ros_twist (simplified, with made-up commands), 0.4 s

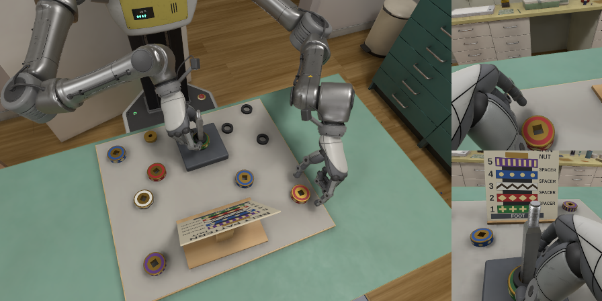R 626 -1 887, 21 45 -87, 91 -42 1, 20, tips 15 23 122, 18 70 124, 7 48 72, -11 45 64. L 846 218 869, 9 -49 -87, -98 -18 0, 49, tips 11 -7 134, 16 -96 135, 7 -47 80, -11 -43 71. Base. Camera 1077 -111 1561, -49 20 -84, 34 94 3

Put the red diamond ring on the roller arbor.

right_twist: {linear: {x: 0.000, y: 0.000, z: 0.000}, angular: {x: 0.00, y: 0.00, z: 0.02}}
right_gripper: {position: 0.019}
right_thumb: {thumb_x: 0.000, thumb_y: -0.012, thumb_z: 0.002}
right_index: {index_x: -0.002, index_y: 0.010, index_z: 0.003}
right_middle: {middle_x: 0.000, middle_y: 0.000, middle_z: 0.000}
right_ring: {ring_x: 0.000, ring_y: 0.000, ring_z: 0.000}
left_twist: {linear: {x: 0.004, y: -0.024, z: -0.044}, angular: {x: 0.00, y: 0.00, z: 0.00}}
left_gripper: {position: 0.041}
left_thumb: {thumb_x: 0.003, thumb_y: -0.013, thumb_z: -0.012}
left_index: {index_x: 0.000, index_y: 0.016, index_z: -0.013}
left_middle: {middle_x: 0.000, middle_y: 0.000, middle_z: 0.000}
left_ring: {ring_x: 0.000, ring_y: 0.000, ring_z: 0.000}
cmd_vel: {linear: {x: 0.000, y: 0.000}, angular: {z: 0.000}}
